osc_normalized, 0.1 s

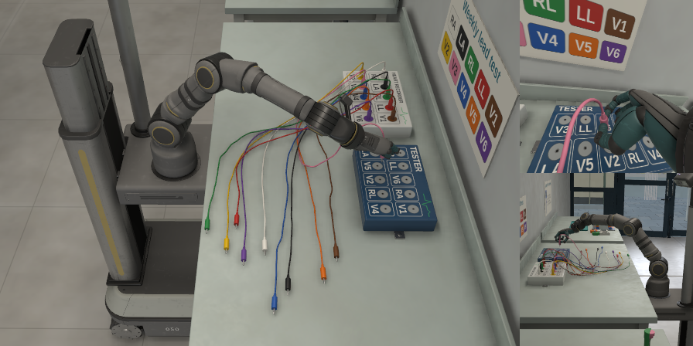R 619 -202 962, 35 43 -83, 85 -51 9, 2, tips 14 28 90, 18 48 92, 5 37 53. Base. Camera 332 -1189 1917, -1 69 -72, 100 1 -1

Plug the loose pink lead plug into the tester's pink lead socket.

[0.057, 0.052, -0.038, 0.084, -0.030, -0.029, 1.00, 0.000, 0.000, 0.000, 0.000, 0.000, 0.000, 0.000, 0.000, 0.000, 0.000, 0.000, 0.000]
